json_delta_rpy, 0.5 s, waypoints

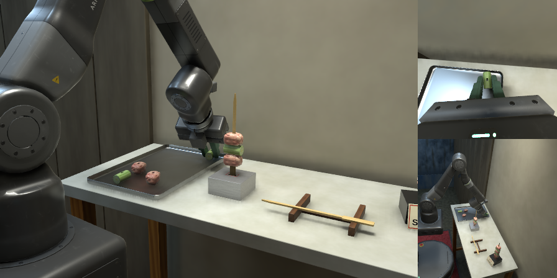R 566 6 22, 60 18 -78, 30 -95 0, 19. Camera -230 -580 332, 77 57 -27, 60 -80 0

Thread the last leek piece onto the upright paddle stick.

{"arm": {"position": {"x": -7.8, "y": -8.6, "z": 43.3}, "rotation": {"roll": -1.3, "pitch": -3.5, "yaw": -8.5}, "grip": 0.15}}
